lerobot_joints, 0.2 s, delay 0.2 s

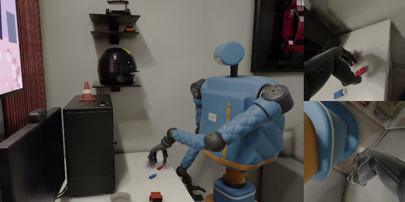R joints -16 13 -3 54 29 -67 11, -12 -275 496, -84 41 -34, 31 -15 -94, 35, tips 17 21 124, 26 72 125, 6 72 124, -15 73 121. L joints 54 -19 -93 68 32 -55 32, 331 -275 802, -1 2 -100, -45 89 2, 43, tips 17 -17 124, 26 -77 125, 6 -77 125, -15 -77 121. Torso joints 385. Camera 1023 883 1386, -48 -86 -16, -87 48 0
{"right_j1.pos": -16.0, "right_j2.pos": 12.7, "right_j3.pos": -2.9, "right_j4.pos": 54.4, "right_j5.pos": 29.2, "right_j6.pos": -66.6, "right_j7.pos": 10.7, "right_grip.pos": 37, "right_thumb_x.pos": 17.1, "right_thumb_y.pos": 20.7, "right_thumb_z.pos": 123.9, "right_index_x.pos": 25.9, "right_index_y.pos": 72.4, "right_index_z.pos": 124.6, "right_middle_x.pos": 5.6, "right_middle_y.pos": 72.3, "right_middle_z.pos": 124.5, "right_ring_x.pos": -14.9, "right_ring_y.pos": 72.6, "right_ring_z.pos": 121.2, "left_j1.pos": 53.9, "left_j2.pos": -18.8, "left_j3.pos": -92.5, "left_j4.pos": 68.2, "left_j5.pos": 32.3, "left_j6.pos": -54.7, "left_j7.pos": 32.3, "left_grip.pos": 45, "left_thumb_x.pos": 17.2, "left_thumb_y.pos": -17.0, "left_thumb_z.pos": 123.6, "left_index_x.pos": 26.2, "left_index_y.pos": -76.6, "left_index_z.pos": 125.0, "left_middle_x.pos": 5.6, "left_middle_y.pos": -76.9, "left_middle_z.pos": 124.6, "left_ring_x.pos": -15.3, "left_ring_y.pos": -77.3, "left_ring_z.pos": 121.1, "t1.pos": 385.1}

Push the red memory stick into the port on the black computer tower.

{"right_j1.pos": -16.0, "right_j2.pos": 12.7, "right_j3.pos": -2.9, "right_j4.pos": 54.4, "right_j5.pos": 29.2, "right_j6.pos": -66.6, "right_j7.pos": 10.7, "right_grip.pos": 37, "right_thumb_x.pos": 17.2, "right_thumb_y.pos": 20.7, "right_thumb_z.pos": 124.0, "right_index_x.pos": 25.7, "right_index_y.pos": 72.8, "right_index_z.pos": 125.1, "right_middle_x.pos": 5.6, "right_middle_y.pos": 72.8, "right_middle_z.pos": 125.1, "right_ring_x.pos": -15.0, "right_ring_y.pos": 72.5, "right_ring_z.pos": 121.2, "left_j1.pos": 51.9, "left_j2.pos": -19.4, "left_j3.pos": -93.2, "left_j4.pos": 64.4, "left_j5.pos": 30.4, "left_j6.pos": -51.4, "left_j7.pos": 32.5, "left_grip.pos": 32, "left_thumb_x.pos": 17.7, "left_thumb_y.pos": -27.2, "left_thumb_z.pos": 122.1, "left_index_x.pos": 25.4, "left_index_y.pos": -68.1, "left_index_z.pos": 124.3, "left_middle_x.pos": 5.6, "left_middle_y.pos": -72.0, "left_middle_z.pos": 124.0, "left_ring_x.pos": -15.3, "left_ring_y.pos": -72.9, "left_ring_z.pos": 121.1, "t1.pos": 385.1}
